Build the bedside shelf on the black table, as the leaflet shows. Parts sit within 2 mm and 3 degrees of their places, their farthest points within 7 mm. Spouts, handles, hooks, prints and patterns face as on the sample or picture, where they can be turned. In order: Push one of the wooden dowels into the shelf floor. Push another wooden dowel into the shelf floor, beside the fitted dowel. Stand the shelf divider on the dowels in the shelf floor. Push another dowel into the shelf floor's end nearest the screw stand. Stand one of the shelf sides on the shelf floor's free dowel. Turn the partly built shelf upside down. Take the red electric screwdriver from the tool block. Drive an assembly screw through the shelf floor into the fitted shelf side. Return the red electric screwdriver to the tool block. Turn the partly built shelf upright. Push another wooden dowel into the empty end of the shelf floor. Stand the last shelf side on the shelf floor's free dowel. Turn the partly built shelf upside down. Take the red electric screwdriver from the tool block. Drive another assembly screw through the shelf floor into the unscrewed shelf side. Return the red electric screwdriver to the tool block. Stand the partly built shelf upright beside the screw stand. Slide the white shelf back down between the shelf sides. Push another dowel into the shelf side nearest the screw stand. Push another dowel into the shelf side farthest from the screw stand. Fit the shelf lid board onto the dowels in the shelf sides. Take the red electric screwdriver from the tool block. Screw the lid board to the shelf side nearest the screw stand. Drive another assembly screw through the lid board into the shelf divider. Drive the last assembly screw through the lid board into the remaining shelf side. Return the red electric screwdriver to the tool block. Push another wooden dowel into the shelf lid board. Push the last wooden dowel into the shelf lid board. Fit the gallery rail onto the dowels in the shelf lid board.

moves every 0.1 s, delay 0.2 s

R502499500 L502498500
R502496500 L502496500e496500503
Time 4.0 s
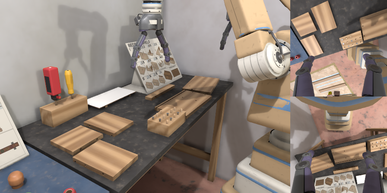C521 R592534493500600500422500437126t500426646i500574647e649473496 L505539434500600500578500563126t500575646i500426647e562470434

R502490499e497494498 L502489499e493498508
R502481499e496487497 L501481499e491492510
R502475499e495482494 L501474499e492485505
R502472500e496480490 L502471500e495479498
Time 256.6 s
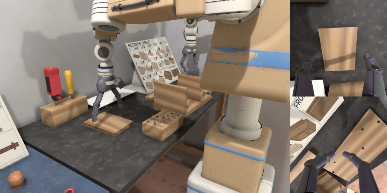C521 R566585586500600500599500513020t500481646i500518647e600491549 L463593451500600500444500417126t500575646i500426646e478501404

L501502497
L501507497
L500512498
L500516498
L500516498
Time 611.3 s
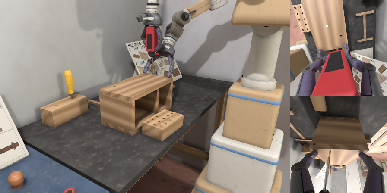C521 R513567502463575446582500443111t500436646i500563647e586486552 L506539505498600500427498568035t500523644i500471645e514446456

L502506499500500500500
Ri500491502 L502502499500499500500
R504510500 L502498498501498500500
R504508500 L501493498501499500500
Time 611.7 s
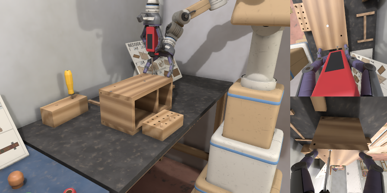C521 R513567502463575446582500443111t500437646i500564647e586486552 L507539505498600500423499564034t500523644i500472645e514446456

R504504500501500499500 L501487498501499500500
R504498501 L502480499
R504491502500501500500 L502480499
R505484503i500493501 L502481499
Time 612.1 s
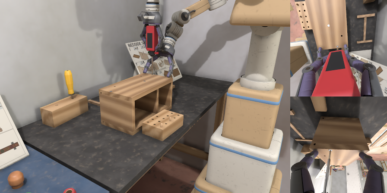C521 R513567502463576446582500443110t500437646i500563647e587486553 L506536505498600500422498562034t500523644i500472645e513443455

R506480504t500498500i500503499 L502485498
R505481504t500497499i500507498 L502490499
R505486503 L502495499
R503492502i500505499
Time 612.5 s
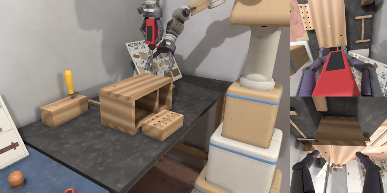C521 R514561504462576446582500442101t500439647i500556648e588482560 L506529505498600501422498562034t500523644i500472645e513439454

R502496501
hold
hold
hold
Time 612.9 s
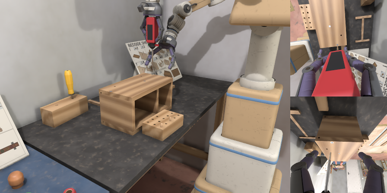C521 R515558505463576446582500443109t500437646i500563647e589481561 L506529505498600501422498562034t500523644i500472645e513439454

hold
L502498499
L503499499
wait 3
L499496492
L496494485500498500500
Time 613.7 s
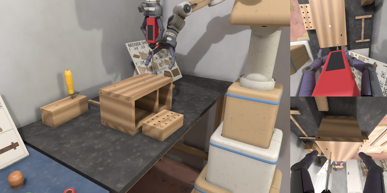C521 R515559505463576446582500443109t500437646i500563647e589481561 L507529505498600501422498562034t500523644i500472645e513439454

L492493473500496500500
L487494462499495500500
L483495451499494500500
L481496445500492500500
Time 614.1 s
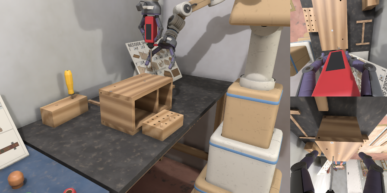C521 R515559505463576446582500443109t500437646i500563647e589481561 L503528495497600500419498559034t500523644i500472645e507437444

L480497441500492500500e481496447
L480497441500492500500e486497448
L480498442499492499500e490500449
L480499443499492499500e495501451
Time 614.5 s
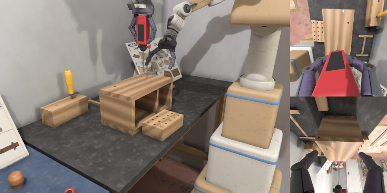C521 R515559504463576446582500443109t500437646i500563647e589481561 L494527471497600500413497549034t500523644i500472645e499436421

L480501443499492500500
L481502444499492500500
R502498500 L481503444499492500500
L480505443500492500500
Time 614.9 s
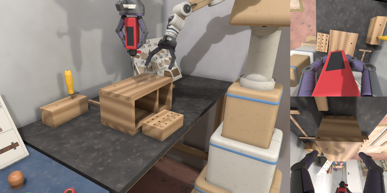C521 R515559504463576446582500443109t500437646i500563647e589481561 L485528447498600500408498539034t500523644i500472645e498437399

L480506444500492501500
L480508443499492501500
L481509445499492500500e511510469
L481510445499492500500e511508474
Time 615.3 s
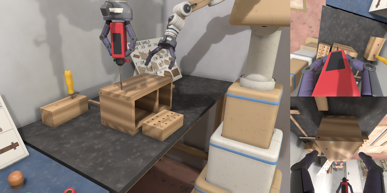C521 R515559504463576446582500443109t500437646i500563647e589481561 L476532423498600500404498528034t500523644i500472645e502442380

L480510446499492501500
L480511446499492501500
L481511445499492501500
L481510446499493501500
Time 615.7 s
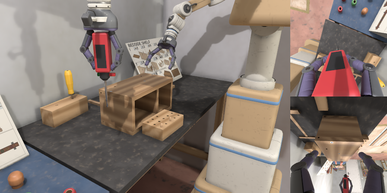C521 R515559504463576446582500443109t500437646i500563647e589481561 L467538399499600499401499516034t500523644i500472645e507447369

L483508454500494501500e501514495
L487506463499495501500e498511501
L492504475499496501500
L495500486
